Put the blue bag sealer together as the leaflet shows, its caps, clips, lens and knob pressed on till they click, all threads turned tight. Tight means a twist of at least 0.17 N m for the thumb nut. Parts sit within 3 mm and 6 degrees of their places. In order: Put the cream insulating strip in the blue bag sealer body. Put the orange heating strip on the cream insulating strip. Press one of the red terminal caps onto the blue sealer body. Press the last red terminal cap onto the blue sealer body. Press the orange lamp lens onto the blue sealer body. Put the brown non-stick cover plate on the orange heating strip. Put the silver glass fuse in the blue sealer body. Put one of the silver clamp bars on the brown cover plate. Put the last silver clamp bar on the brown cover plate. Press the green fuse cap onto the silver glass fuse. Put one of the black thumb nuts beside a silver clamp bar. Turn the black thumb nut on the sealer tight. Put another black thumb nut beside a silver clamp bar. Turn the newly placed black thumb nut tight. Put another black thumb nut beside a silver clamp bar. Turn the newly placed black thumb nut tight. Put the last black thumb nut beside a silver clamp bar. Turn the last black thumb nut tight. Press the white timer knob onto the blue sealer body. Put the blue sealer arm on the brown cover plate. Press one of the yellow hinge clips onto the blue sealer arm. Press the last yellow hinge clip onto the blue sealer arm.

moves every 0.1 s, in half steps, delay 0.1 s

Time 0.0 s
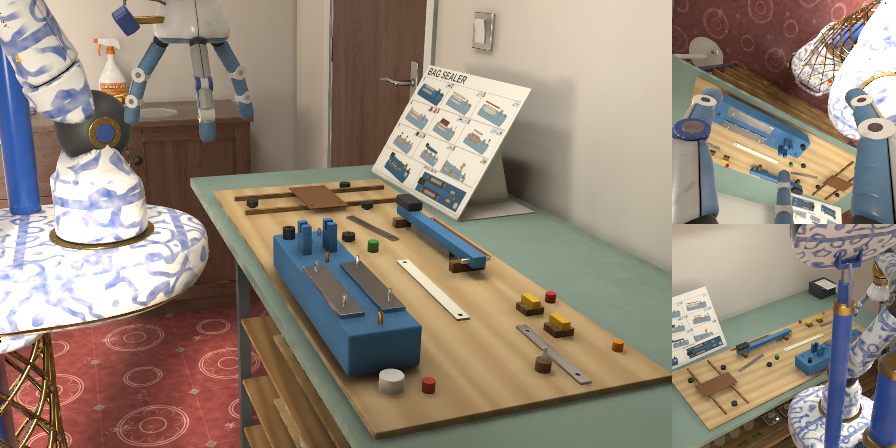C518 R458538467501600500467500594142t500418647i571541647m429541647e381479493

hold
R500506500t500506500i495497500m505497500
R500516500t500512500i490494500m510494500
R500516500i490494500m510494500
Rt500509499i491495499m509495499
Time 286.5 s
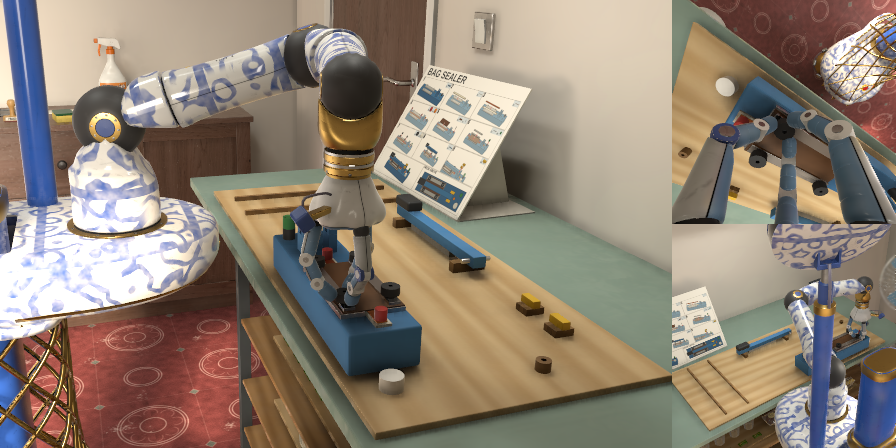C518 R504589457500600500458500591022t500481646i519503645m487515647e492526538

Rt500496500i503505500m494502500
Rt500496500i503507501m494500500
Rt500496500m494498500
Ri500504501m496497500
Ri500503500
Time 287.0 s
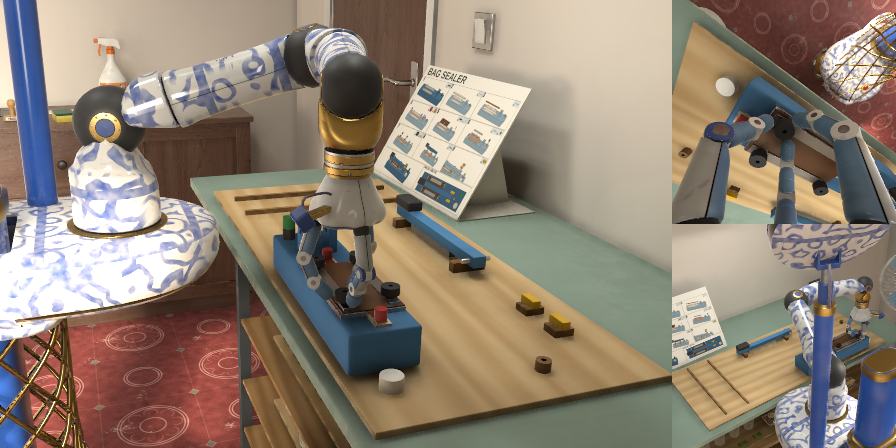C518 R504589457500600500458500591031t500477646i521510646m481514647e492526538

hold
Ri500501500m500499500
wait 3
R500482500t500495500i503502500m496502500
R503464494
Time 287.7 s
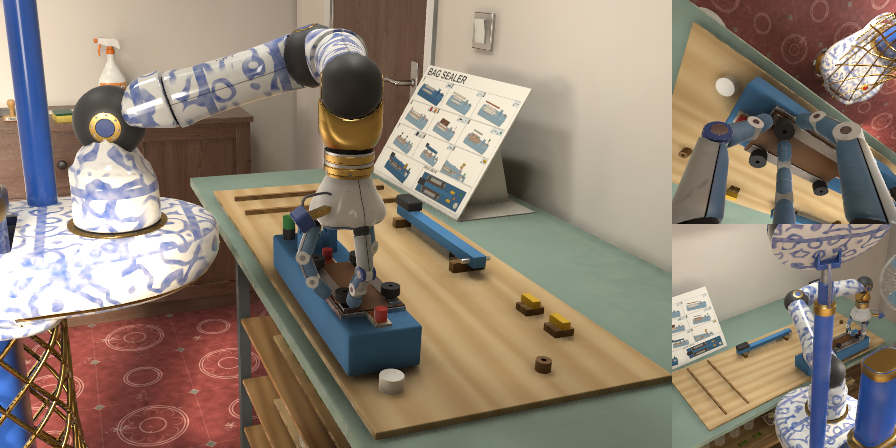C518 R504589457500600500458500591032t500476646i521512646m479512647e491526538

R520456469500504500500i503502500
R540462440500508500500
R551486420500512500500e499518407
R555510414500512498500e502550399
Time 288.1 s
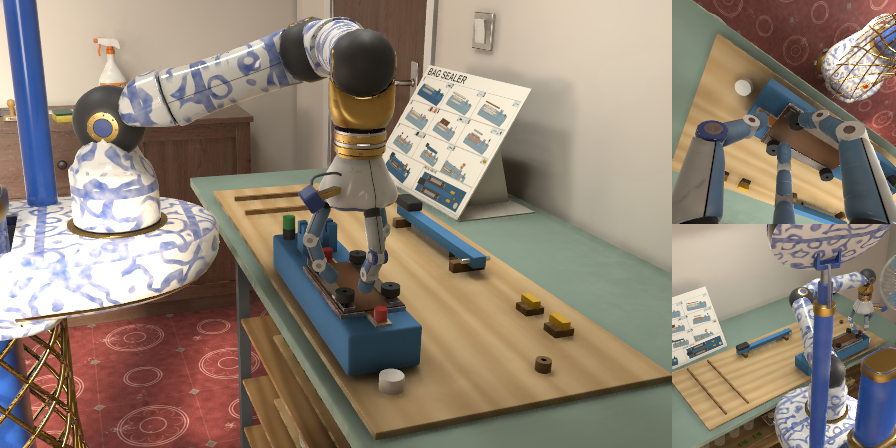C518 R510581449499600500462500592040t500471646i524514646m476514647e491525525

R546538427500510498500e513620405
R529544462e514632443
R513532492e508582483
Re502526500
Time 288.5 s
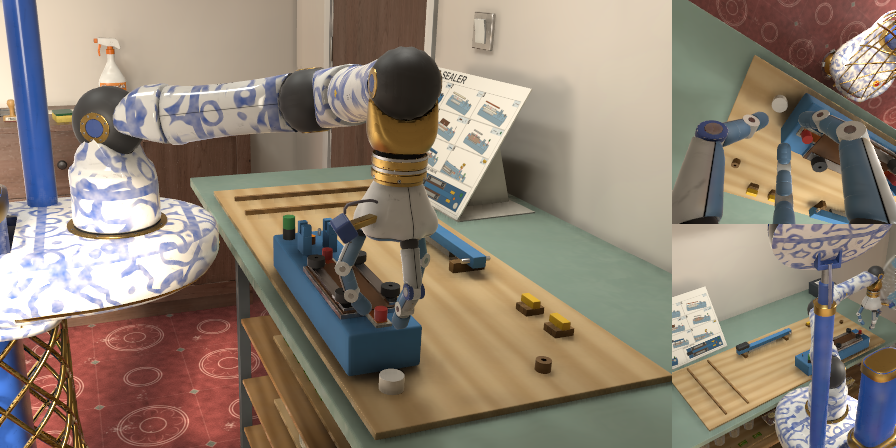C518 R518587437498600500467499594041t500471646i525514646m475514647e493545512

hold
hold
R500498500
R500486500e498478502
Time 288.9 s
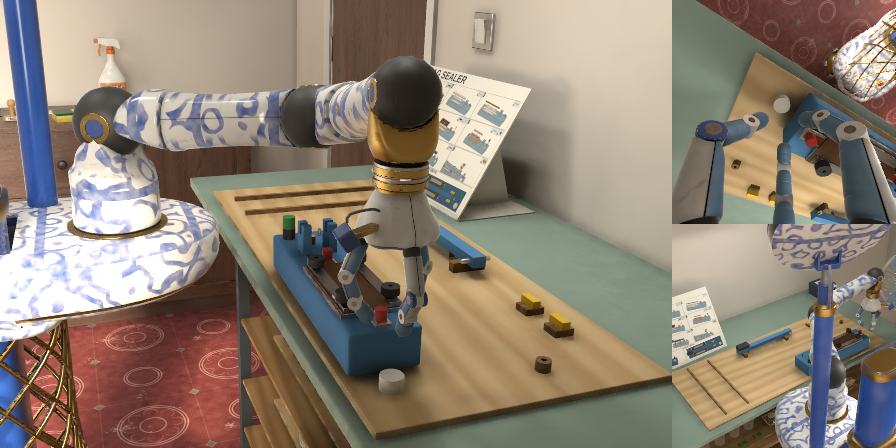C518 R518588437500600500467500594041t500471646i525514646m475514647e493546512

R501472504500498500500e497466506
R499458520e501478518
R499452538500500500500e504480532
R502458556500502500500e506466556
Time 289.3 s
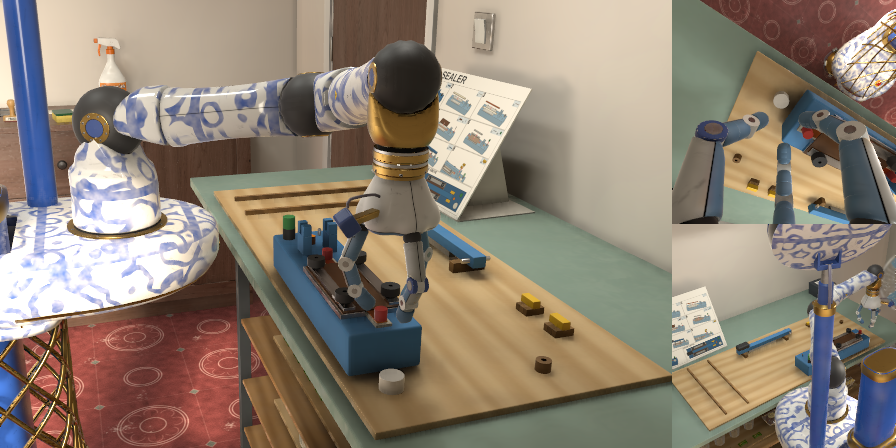C518 R518581440500600500466500594041t500471646i525514646m475514647e493540516

R501470566e504454570
R500482559e500458561
R501488538e497470539
R501494518e497484521
